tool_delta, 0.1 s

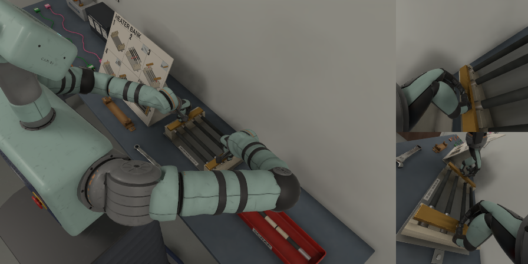R 85 951 686, 1 100 -1, -29 1 96, 3, tips 14 27 91, 15 47 92, 6 37 56. L -63 952 862, 0 100 0, -47 0 -88, 2, tips 15 -28 89, 15 -49 91, 6 -37 55. Base. Camera 1011, -1 77 64, 100 1 0

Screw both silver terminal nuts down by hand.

R498497500499501540497t501509496i501491495m500500498 L501499500500501538498t500494497i501508496m500500499 B500500500
